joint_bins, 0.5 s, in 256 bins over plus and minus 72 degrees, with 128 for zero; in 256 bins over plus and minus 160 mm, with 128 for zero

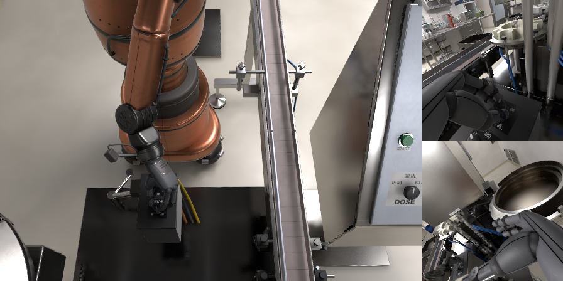R joints 31 15 -13 130 -86 -54 117, 430 -278 1288, 38 90 -24, 86 -43 -28, 81, tips 13 -10 103, 18 89 104, 3 90 105, -11 90 102. L joints -13 83 -9 70 61 -39 5, 682 71 1005, 53 -25 -81, -53 -84 -8, 11, tips 13 -27 104, 20 -51 105, 5 -50 105, -9 -36 47. Torso joints 360. Camera 934 195 1842, -45 1 -89, 1 100 0

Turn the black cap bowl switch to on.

128 128 128 128 128 128 128 255 128 128 128 128 128 128 128 128 128 128 128 128 143 121 133 136 66 145 146 0 128 128 128 128 128 128 128 128 128 128 128 128 128
